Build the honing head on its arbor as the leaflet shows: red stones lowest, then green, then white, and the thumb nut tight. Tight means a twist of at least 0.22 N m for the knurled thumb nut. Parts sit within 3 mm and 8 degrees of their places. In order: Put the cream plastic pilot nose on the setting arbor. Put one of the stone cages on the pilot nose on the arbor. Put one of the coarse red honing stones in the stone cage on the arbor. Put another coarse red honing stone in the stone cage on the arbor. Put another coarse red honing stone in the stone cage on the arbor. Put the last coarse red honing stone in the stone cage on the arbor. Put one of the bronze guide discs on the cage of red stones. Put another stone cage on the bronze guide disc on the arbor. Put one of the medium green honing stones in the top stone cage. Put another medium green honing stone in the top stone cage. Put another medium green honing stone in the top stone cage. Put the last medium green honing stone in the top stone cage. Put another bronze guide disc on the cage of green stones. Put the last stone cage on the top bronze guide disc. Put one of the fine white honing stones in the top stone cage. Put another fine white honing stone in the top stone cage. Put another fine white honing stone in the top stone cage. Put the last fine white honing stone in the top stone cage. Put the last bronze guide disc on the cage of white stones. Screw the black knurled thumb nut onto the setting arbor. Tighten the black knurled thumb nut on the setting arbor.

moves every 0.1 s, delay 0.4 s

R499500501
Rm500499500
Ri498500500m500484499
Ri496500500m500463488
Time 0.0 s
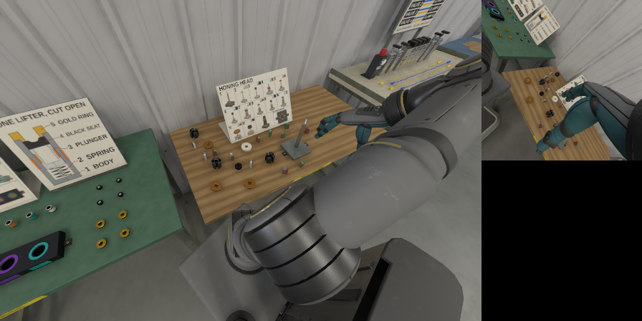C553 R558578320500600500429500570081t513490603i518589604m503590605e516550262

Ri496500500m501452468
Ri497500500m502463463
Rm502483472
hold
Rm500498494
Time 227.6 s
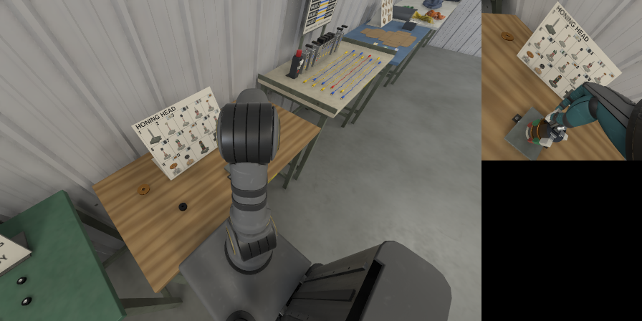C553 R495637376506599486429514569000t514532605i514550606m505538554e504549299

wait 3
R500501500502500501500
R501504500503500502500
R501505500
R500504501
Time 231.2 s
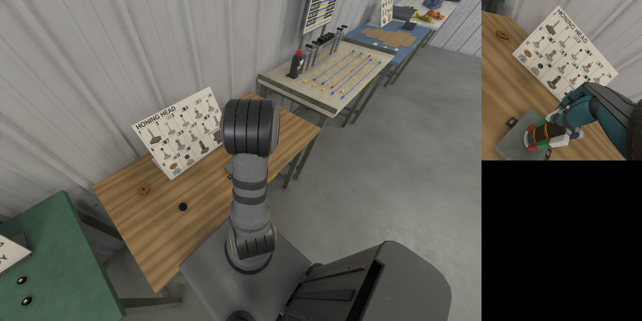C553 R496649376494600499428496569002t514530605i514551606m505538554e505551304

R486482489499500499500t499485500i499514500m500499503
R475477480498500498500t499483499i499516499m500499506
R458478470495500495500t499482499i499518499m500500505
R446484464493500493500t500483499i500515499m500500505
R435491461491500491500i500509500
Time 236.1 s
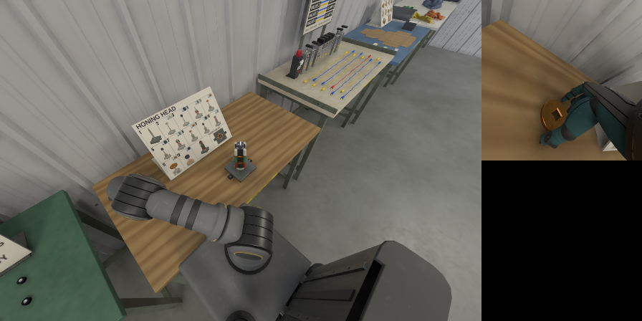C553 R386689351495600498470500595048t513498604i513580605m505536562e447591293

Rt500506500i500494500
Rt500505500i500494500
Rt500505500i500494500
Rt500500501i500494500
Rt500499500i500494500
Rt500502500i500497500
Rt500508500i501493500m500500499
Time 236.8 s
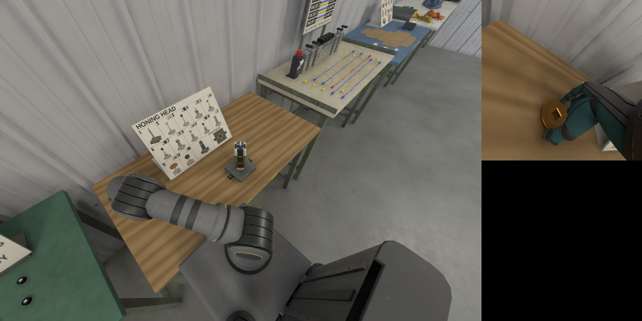C553 R386689351495600498470500595038t513505604i513574605m505536562e447591293

Rt500514500i501489500m500500497
Rt501515499i502486499
Rt501515499i501485499m500500497
Rm500500497
hold
Rm500500497
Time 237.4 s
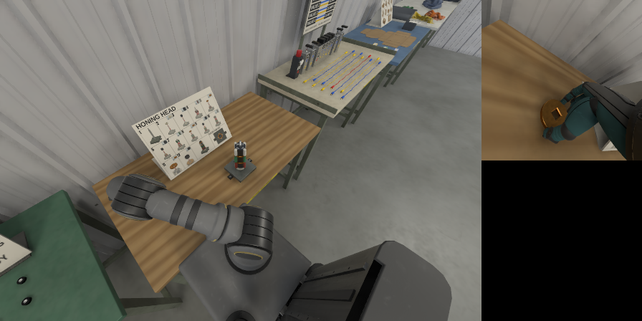C553 R386689351495600498470500596034t513507605i513571605m505536561e447591293

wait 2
R501494501m500500498
R502485501
R506467502499499500500
R512451504498497499500m500501499
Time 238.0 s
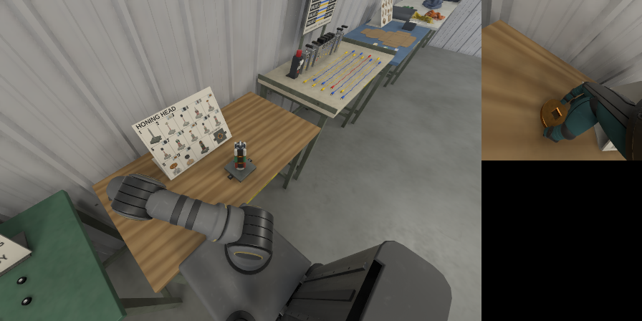C553 R386689351495600498470500595033t513507605i513570605m506536556e447591293

R523436507496495498500
R531428510495493498500
R537424511494492498500
R540423512493491497500
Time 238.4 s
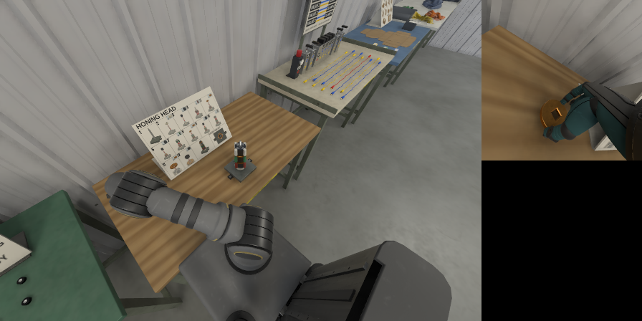C553 R387682352495600498470501595033t513507605i513570605m506536554e449587293

R541422512493491497500
R542423513493490496500
R546431513493489496500
R552443515492488495500
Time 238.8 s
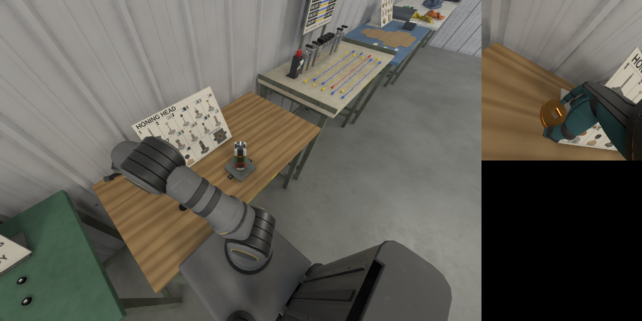C553 R398659354497600492462506592034t513507605i512570605m506537553e462568298

R562462518492485495500
R571478521492483495500
R579490522493482496500
R582496522496481497500
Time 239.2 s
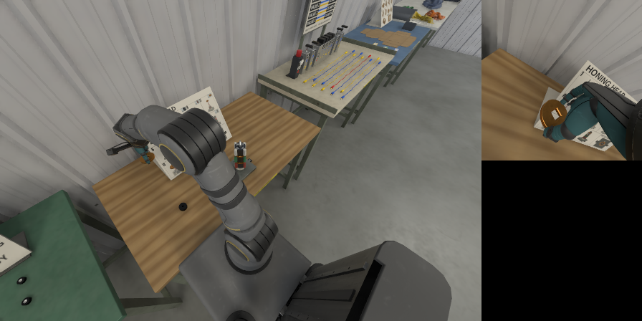C553 R413634358503599485452515587034t513507605i512570605m506537553e482555300

R584498522499481500500
R585500522503481503500
R585501522505481506500
R585503522506481508500
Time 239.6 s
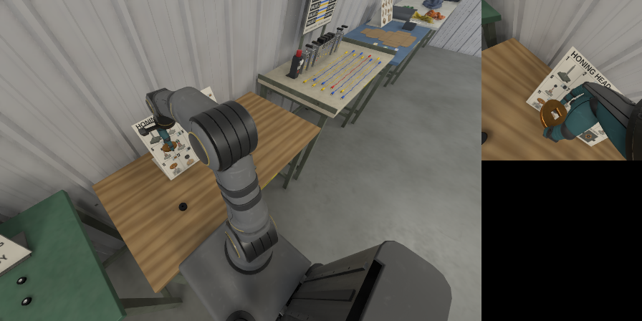C553 R437626365512597478438525574034t513507605i512570605m506537553e495550299

R584505522507481510500
R582508521507482511500
R573513518506484510500
R559516515505487509500
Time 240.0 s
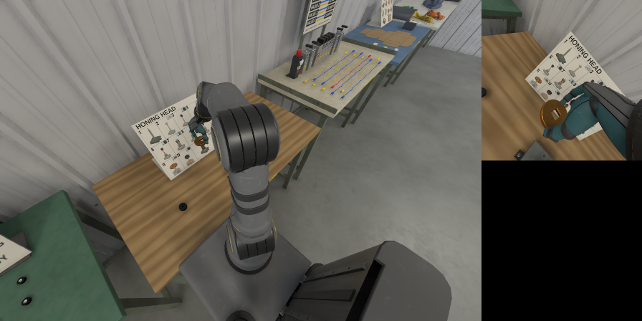C553 R466626372512598484421519559034t513507605i512570605m506537553e503549297

R538517510503491506500
R520514505502495503500
R507509502
hold
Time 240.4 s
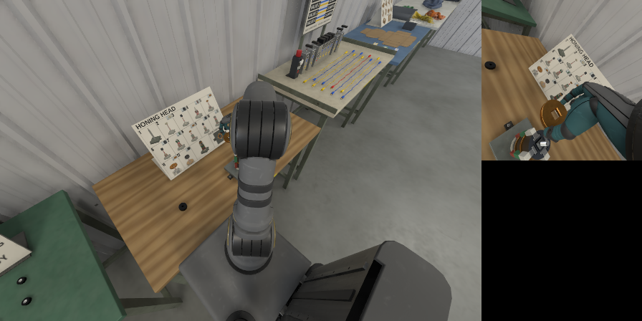C553 R493630379502600493409504542034t513507605i512570605m506537553e509550302

hold
hold
hold
hold
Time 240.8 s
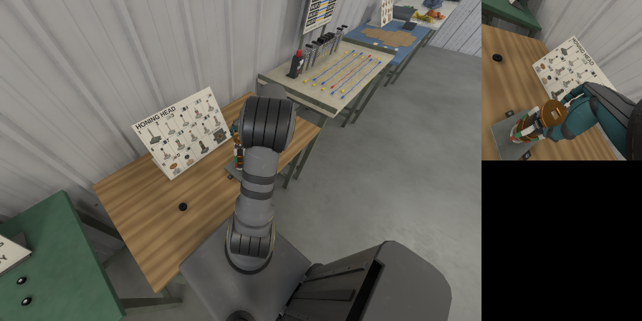C553 R501634381498600495407500536034t513507605i512570605m506537553e512553308

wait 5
R499499500
hold
hold
R499504500498500501500
R499510501496499502500
R500519501
R500524501497499501500
R500522500
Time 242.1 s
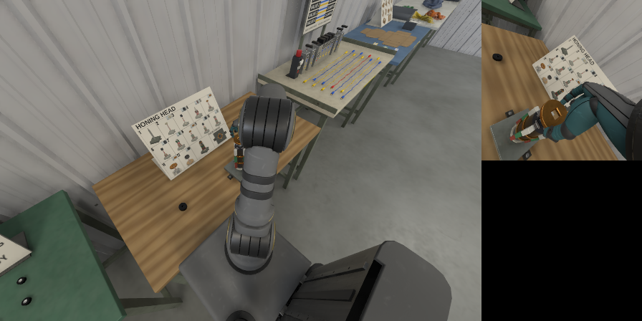C553 R501634381498600495407500537034t513507605i512570605m506537553e512553308

R499517500
hold
R500504500
hold
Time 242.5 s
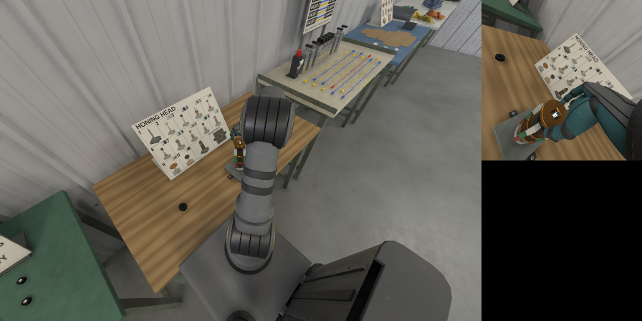C553 R500641381496600491407500536034t513507605i512570605m506537553e513555312

hold
hold
Rt500511499i501489499m500500499
R499501501t500504500i500496500m500500499
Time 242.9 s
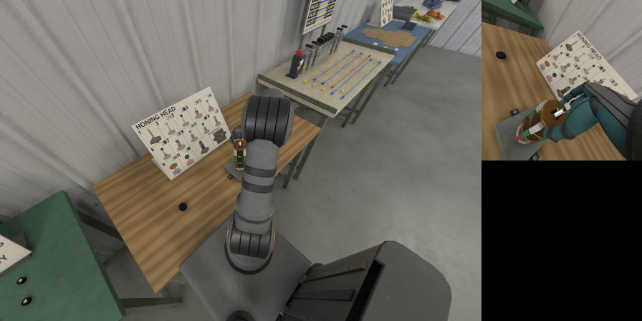C553 R500644381496600491407500536034t513507605i512570605m506537553e513556315

Rt500499500i500501500m500500501
Rt500499500i500501500m500500501
R500500500t500499500i500502500
R500499500t500498500i500503500
R501495502t500495500i500507500m500500501
R502489506t500491500i500509500m500499504
R504480513t500494500m500499506
R506473519m500499506
R507473520m500500505
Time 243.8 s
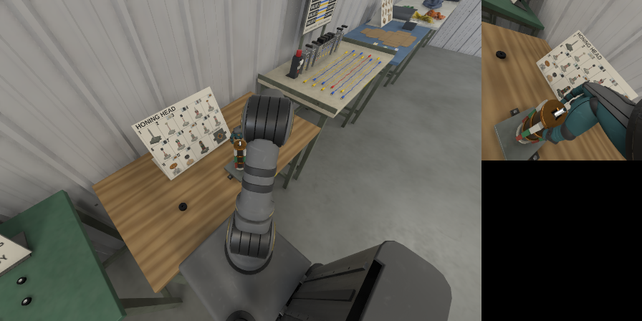C553 R500644381496600491407500535039t513504605i512573605m505537554e514556315

R507479518i501500500
R504488511
hold
R500498501
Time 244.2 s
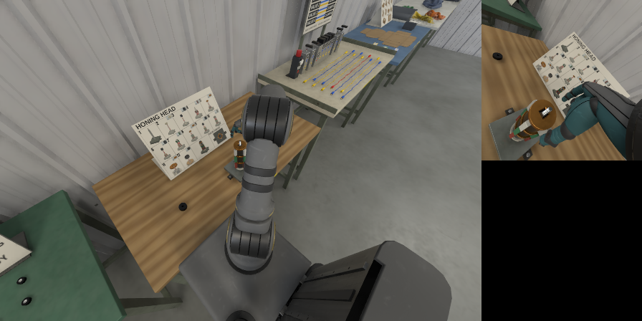C553 R502637386496600491407500536049t513497605i512582605m505536560e514557315

hold
hold
hold
Rt500499500i501502500m500500504
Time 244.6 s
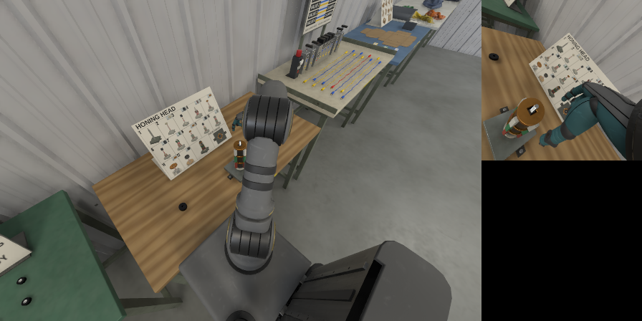C553 R503633389496600491407500535049t513497605i513581605m505536562e514558317

Rt500497500i503504500m499504520
Rt500494499i505506499m499524537
Rt500494499i506506499m498546538
Rt500495499m499544524
Rm502534507
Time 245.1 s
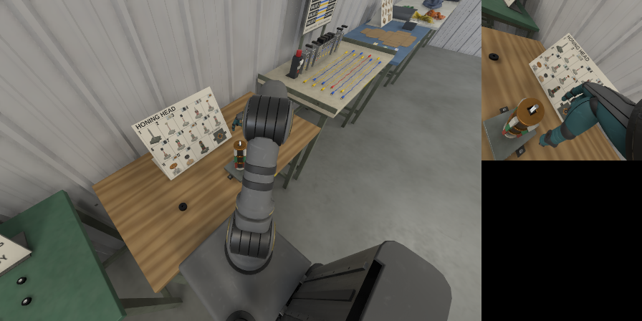C553 R504633389496600491407500536050t513497605i513583605m506536564e514558317

Rm502516500
hold
R499501499t500502501i500497501m501497500
R496504492500497500500t500508501i500492501m500489500
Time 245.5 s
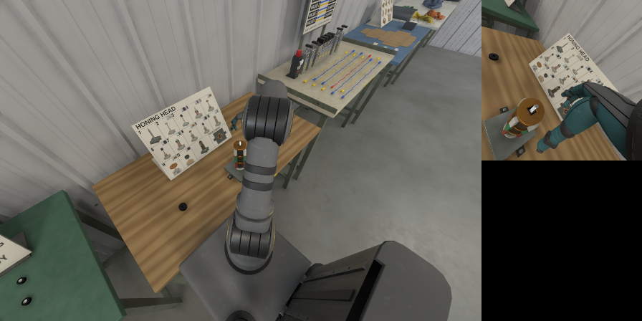C553 R504633389496600491407500536081t512490603i520590604m503578606e514558317

R492508481501493500500t500511501i500488501m500488500
R485515462501487500500t500512501i500488500m500489500
R478520446502481499500i500496500m500495500
R469524434502476499500t500506499i500496500m500497500
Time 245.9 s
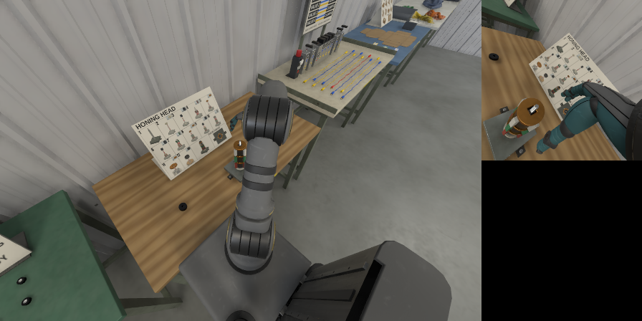C553 R503633389496600491406500535081t512490603i520588605m505586605e514558317

R463524430502473499500t500496499i500498500m500498500
R455522431502471500500t500496499i500498500m500499500
R449519434502469500500t500501500i500499500
R442517439502469500500t500504500i500499500m500498500
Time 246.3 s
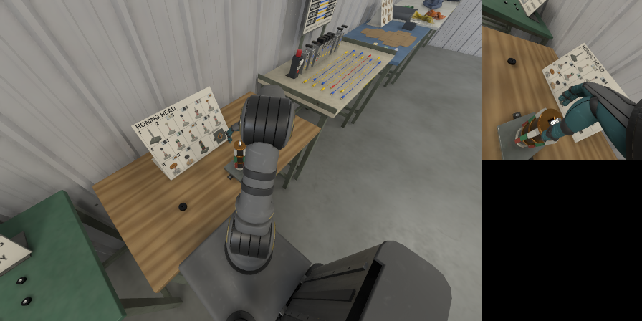C553 R498639376498600493402500520059t513504606i520576605m505575605e513555312

R437517445501469500500t500500499m500500499
R433521453501470501500t500499500m500500499
R432527460501471501500t500504500i500497500m500498500
R432537468501473502500t500502500i501500500m500501501
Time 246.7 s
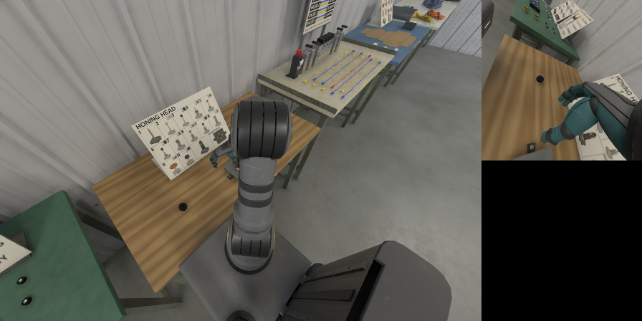C553 R483646352501600496401500485059t513502605i520574605m505573605e509550302

R434544475502476502500t500504500i500498500m500499500
R441548481501480502500t500500499i500501500m500502500
R451547486501484501500t500499500i500501500m500501500
R467539491501489501500t500499500
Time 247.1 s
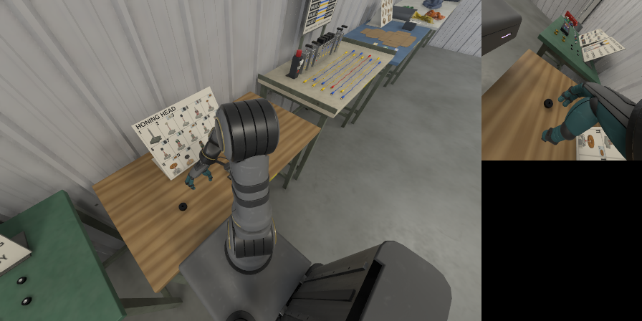C553 R460654336502600498413501451055t513504605i520572605m505572605e504550302

R481529495
R492516499501498501500
hold
hold
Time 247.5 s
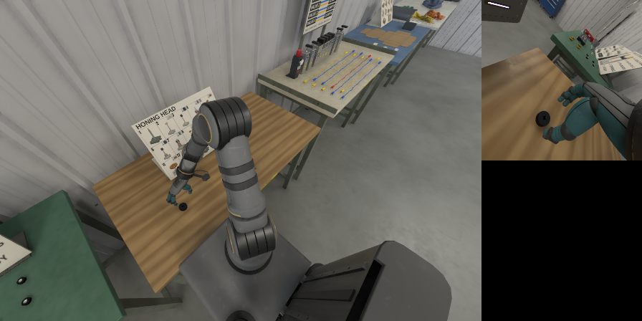C553 R441670329501600499427500432055t513505604i520573605m505573605e494559317

hold
hold
hold
hold
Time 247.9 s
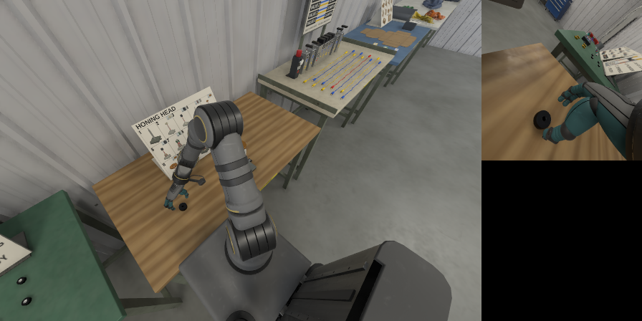C553 R437676328500600500429500429056t513505605i520573605m505574605e490565323

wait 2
R501508500t500505500i500495500m500495500
R501517500
R501526500t500505500i500495500m500495500
R500528500t500504500i500495500m500495500
R500523500t500504500i500495500m500495500
R500516500t500504500i500495500m500495500
Rt500504500i500495500m500495500
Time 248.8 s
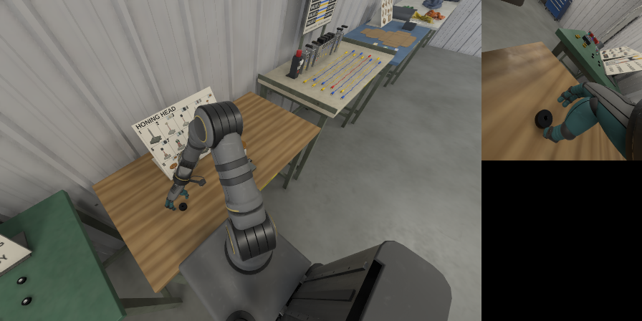C553 R437678329500600500429500430049t513508605i520570605m505570605e489567324

R500503500t500504500i500495500m500495500
Rt500504500i500495500m500495500
Rt500504500i500499500m500495500
Rt500499500m500495500
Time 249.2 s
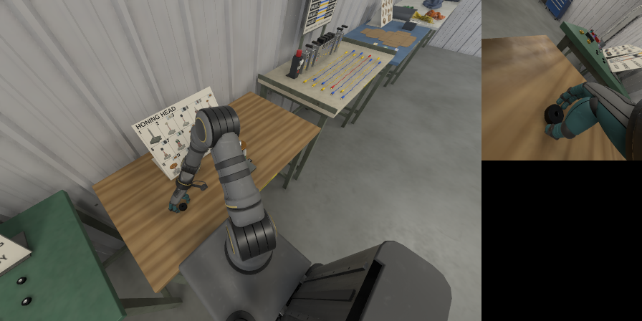C553 R438687328500600500429500430039t513512605i520564605m505565605e488572329

Rt500503499i500497499m500498499
Rt501510498i499494499m500496498
hold
Rt500509499m500497499
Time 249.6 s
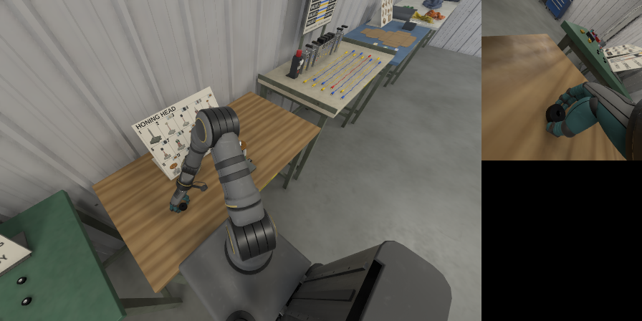C553 R437688328500600500429500430032t513516605i520561606m505559606e488573329

Rt500510498
Rt501512498i499494499m500496499
R500498500
R501493500t501513497i499492498m500494498
R502485502
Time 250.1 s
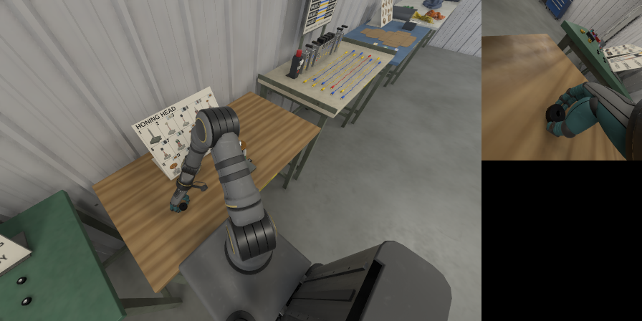C553 R437688328500600500429500430030t513516604i520559605m505558605e488573329

R509472507m500493498
R517461515t501514497
R531453526t501516497i499492498
R542451535500501500500t501517496i499491498m500493497
